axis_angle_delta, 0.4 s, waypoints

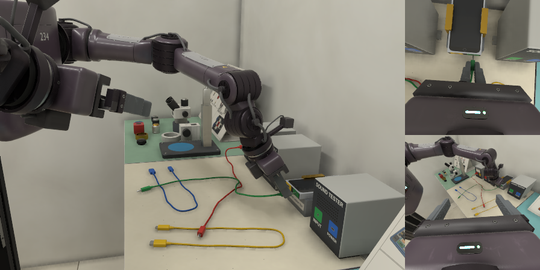R 396 -258 337, 20 92 -34, 97 -24 -7, 110. L 685 68 63, 50 18 -85, 34 -94 0, 9. Base. Camera 590 -699 433, -13 95 -30, 99 13 0

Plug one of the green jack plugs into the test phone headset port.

right position: 0.0 0.0 0.0; rotation: -0.64 -0.77 0.07 0.1
left position: 1.3 0.5 0.1; gripper: 0.0
base: 0.0 0.0 0.0
